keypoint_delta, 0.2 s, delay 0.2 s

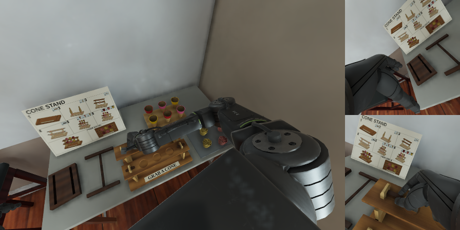R -201 578 270, -39 91 -17, -41 0 91, 0, tips 13 30 104, 13 48 105, 6 37 55, -8 35 49, -18 35 44. L -471 512 -6, 0 100 0, 57 0 -82, 81, tips 13 10 103, 18 -89 104, 3 -89 105, -11 -90 102, -24 -88 86. Base. Head -34 52. Camera 774, 0 78 62, 100 0 0

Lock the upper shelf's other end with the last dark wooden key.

R483500488496501510500501502t501508497i501491497m500500499r500500499l500500499 L500500500 B500500500 E501500
